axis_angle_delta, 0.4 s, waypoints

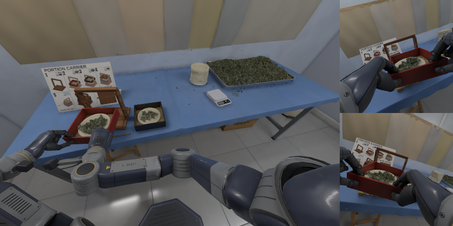R 457 236 907, 52 29 -81, 85 -24 46, 2, tips 14 35 123, 25 53 125, 4 51 124, -10 43 56, -22 42 50. L 476 362 905, 41 -43 -80, -89 2 -46, 2, tips 15 -37 124, 23 -55 125, 6 -53 125, -10 -43 56, -22 -42 51. Base. Head -12 47. Camera 111 -14 1383, 67 -14 -73, -21 -98 0

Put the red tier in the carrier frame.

right position: 2.8 0.3 -3.1; rotation: -0.63 -0.68 0.37 0.1; gripper: 0.0; thumb: 0.1 1.9 -0.7; index: -0.3 -0.9 -0.3; middle: 0.1 -1.1 -0.6; ring: 0.0 -0.1 0.1; little: 0.1 -0.1 0.1
left position: 2.7 0.4 -2.9; rotation: 0.42 -0.75 0.51 0.4; gripper: 0.0; thumb: 0.1 -2.1 -0.8; index: -0.1 1.0 -0.4; middle: -0.1 1.1 -0.6; ring: 0.0 0.0 0.0; little: 0.0 0.0 0.0
base: 0.0 0.0 0.0
